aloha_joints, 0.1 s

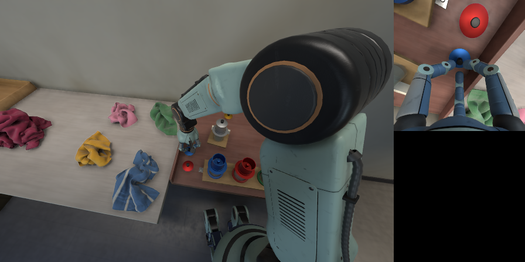R joints -28 19 109 -8 42 -37, 383 210 854, 0 -1 -100, 34 94 -1, 18, tips 0 -17 146, 15 8 146, -15 9 146. Torso joints 185. Base. Camera 52 203 1426, 59 -6 -80, -10 -100 0
[-0.487, 0.339, 1.911, -0.139, 0.738, -0.645, 0.13, 0.000, -0.017, 0.146, 0.015, 0.008, 0.146, -0.015, 0.009, 0.146, 0.185, 0.000, 0.000, 0.000]

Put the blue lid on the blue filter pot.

[-0.485, 0.350, 1.918, -0.141, 0.716, -0.643, 0.13, 0.000, -0.017, 0.146, 0.014, 0.009, 0.146, -0.015, 0.009, 0.146, 0.185, 0.000, 0.000, 0.000]
